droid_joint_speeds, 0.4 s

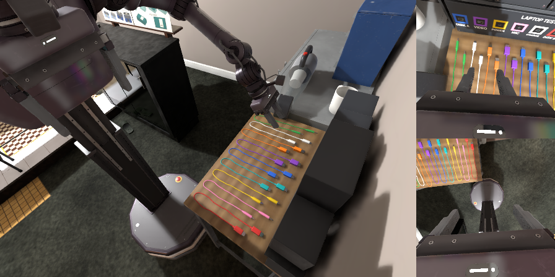R joints 155 16 -111 124 -50 50 -156, 308 -4 495, 0 0 -100, 0 -100 0, 110. L joints -30 60 2 101 -23 -24 70, 447 446 118, 59 5 -81, 8 -100 0, 44. Torso joints 874. Base. Camera 627 -61 676, -49 41 -77, 77 61 -16

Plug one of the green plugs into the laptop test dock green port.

[0.00, 0.00, 0.00, 0.00, 0.00, 0.00, 0.00, 0.00, 0.62, -0.26, -0.39, -0.95, 0.15, 0.51, -0.46, 0.82, 0.000, 0.000, 0.000, 0.000]
